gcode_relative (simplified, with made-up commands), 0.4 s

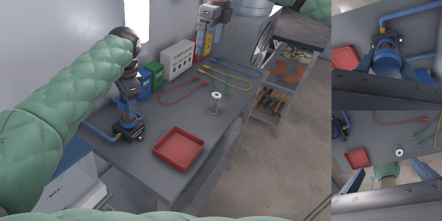R 625 -144 279, 0 0 -100, 0 -100 0, 110. L 755 89 107, 0 0 -100, 89 -45 0, 57. Base. Camera 355 485 562, 42 -65 -64, -81 -58 6

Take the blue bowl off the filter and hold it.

T1 G91 G1 X0.1 Y0.1 Z0.0
T2 G91 G1 X-0.6 Y-0.2 Z0.2 A0.0 B-0.2 C-6.3 S75.6
